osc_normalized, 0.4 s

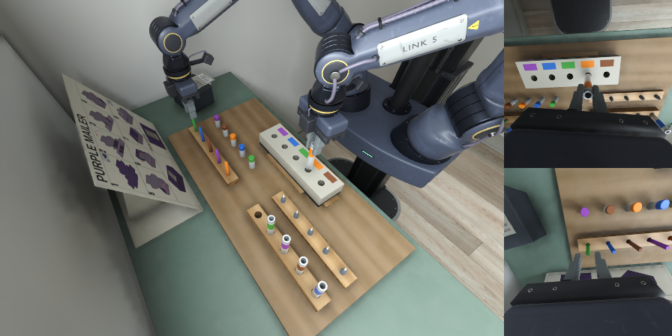R 560 -342 120, 0 0 -100, 6 100 0, 26. L 399 13 158, 0 0 -100, 20 98 0, 16. Camera 742 252 611, -33 -50 -80, -80 59 -4

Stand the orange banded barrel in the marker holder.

[0.000, 0.000, 0.000, 0.000, 0.000, 0.000, 0.53, 0.003, 0.001, -0.048, 0.000, 0.000, 0.000, 0.82]
